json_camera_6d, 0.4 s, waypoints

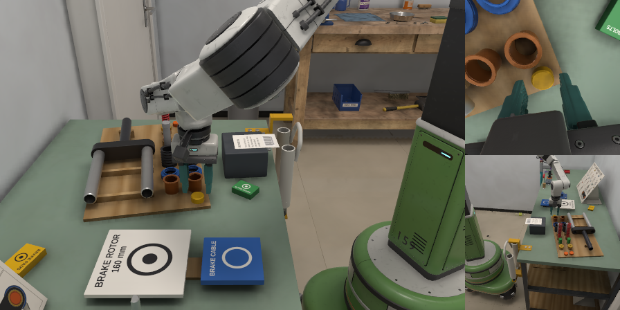R -80 70 905, 0 87 50, 100 2 -3, 42. Base. Camera 558, 0 -87 -49
{"arm": {"position": [-0.080, 0.070, 0.905], "rotation": [0.040, -0.495, 0.868, 0.999, 0.022, -0.033], "gripper": 0.042}, "base": [0.000, 0.000, 0.000]}

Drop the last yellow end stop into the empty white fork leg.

{"arm": {"position": [-0.080, 0.087, 0.915], "rotation": [0.002, -0.495, 0.869, 1.000, 0.004, 0.000], "gripper": 0.042}, "base": [0.000, 0.000, 0.000]}
